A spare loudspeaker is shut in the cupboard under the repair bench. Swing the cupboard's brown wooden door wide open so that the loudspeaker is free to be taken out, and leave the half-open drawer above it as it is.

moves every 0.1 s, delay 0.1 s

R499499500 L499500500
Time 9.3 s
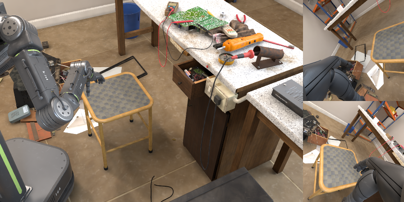C543 R436743532500600500532500595081t513490603i518589604m503590605r489590602l476588586e421691436 L368745569500600500468500405081t513510603i518411604m503410605r489410602l476412586e299721508

R502498500502502502500t500506501i500494501m500494500r500494500l500496502
R507495500504504505500t500511501i500489501m500488500r500488500l500491504
R514491499507507509500t500511501i500487501m500488500r500488500
R520487499509510512500t500512500i500489500m500488500r500489500l500495502
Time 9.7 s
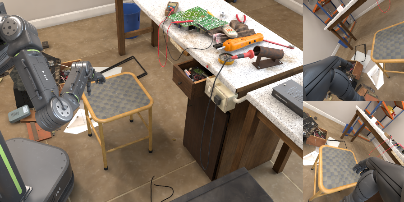C543 R437742532496600503535499594070t513498605i518580606m503581605r490581602l476581589e421690436 L368745569500600500468500405081t513510603i518411604m503410605r489410602l476412586e299721508

R526484499511512514500t500511500i500489500m500488500r500488500l501493502
R529482499511514515500t500511500i500490500m500488500r500489500l501489502
R532482499511515515500t500506500i500498500m500499500r500494500e499496497
R532482499511515515500t501518497i500492499m500496499r500497500l500493500e494505500
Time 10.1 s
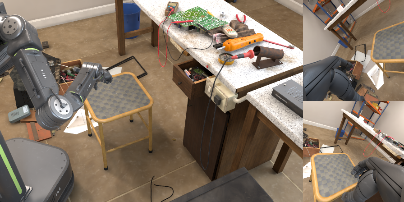C543 R445737532481597517548494587043t513511605i518566606m503566605r490567602l477571592e422686434 L368745569500600500468500405081t513510603i518411604m503410605r489410602l476412586e299721508

R532482500511515515500t500502500i500498500m500498500e493508502
R532482499510516514500t500507499i500493499m500495499
R532482499509517514500t500494501i500501500m500499500r500499500
R532482499509517513500
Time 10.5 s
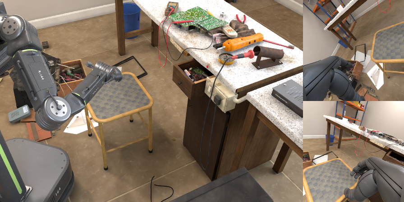C543 R456730532469589533564494576030t513519604i518561605m503564605r490565602l477566591e421688434 L368745569500600500468500405081t513510603i518411604m503410605r489410602l476412586e299721508

R532483499509518512500
R532483499509518511500
R532484500508519511500
R531484500508520510500
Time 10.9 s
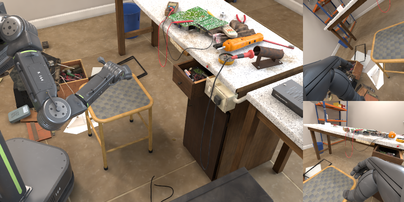C543 R468724532465580549580497560037t513515605i518564605m503564605r490565602l477566591e421690436 L368745569500600500468500405081t513510603i518411604m503410605r489410602l476412586e299721508

R531484500508521509500
R531484500508521507500
R531485499508521506500
R531485500508521505500
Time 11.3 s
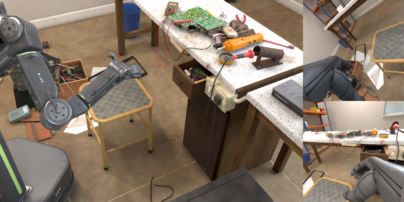C543 R479719533471571564592502539037t513514605i518564605m503564605r490565602l477566591e421693439 L368745569500600500468500405081t513510603i518411604m503410605r489410602l476412586e299721508

R530485500508522504500
R531485500508522502500
R530486501508523501500
R530486501509522500500
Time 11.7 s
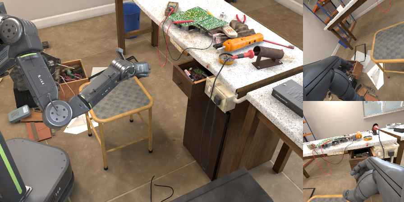C543 R490714533486563576599503515037t513514605i518564605m503564605r490565602l477566591e420699443 L368745569500600500468500405081t513510603i518411604m503410605r489410602l476412586e299721508

R530486502509522499500
R531487502510522498500
R531488502510522497500
R531488503511521496500
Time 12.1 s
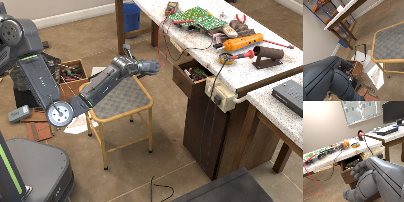C543 R502709533507554584599503490037t513514605i518564605m503564605r490565602l477566591e419706453 L368745569500600500468500405081t513510603i518411604m503410605r489410602l476412586e299721508

R531489504511521495500
R531490504511521494500
R530493505511521494500
R527495506512520494500
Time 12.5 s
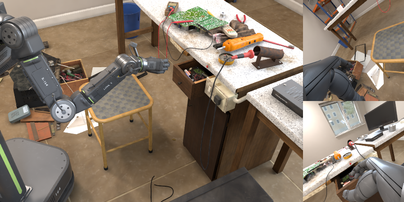C543 R514705534531542585594500466037t513514605i518564605m503564605r490565602l477566591e417714467 L368745569500600500468500405081t513510603i518411604m503410605r489410602l476412586e299721508

R522499507512518494500
R516501507510515494500
R509502506507510496500
hold
